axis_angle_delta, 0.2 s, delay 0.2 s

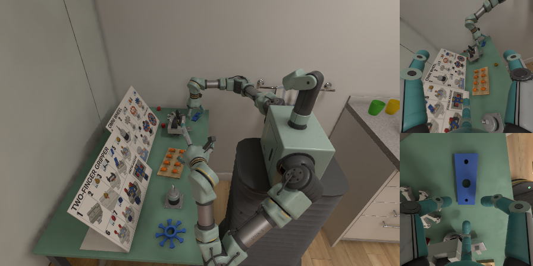R 456 -568 838, 2 -2 -100, -61 79 -3, 60, tips 0 -38 139, 33 19 140, -33 19 140. L 417 33 1121, 23 -95 -23, -97 -20 -13, 142, tips 0 82 147, 71 -41 147, -71 -41 147. Base. Camera 360 703 1711, 3 -78 -62, -100 -6 3

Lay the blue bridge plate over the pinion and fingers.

right position: 0.0 -0.1 -3.2; rotation: 0.68 0.71 0.15 2.2; gripper: 6.0; thumb: 0.0 0.0 0.1; index: 0.0 0.0 0.0; middle: -0.1 0.0 0.0
left position: -0.1 0.0 0.0
base: 0.0 0.0 0.0
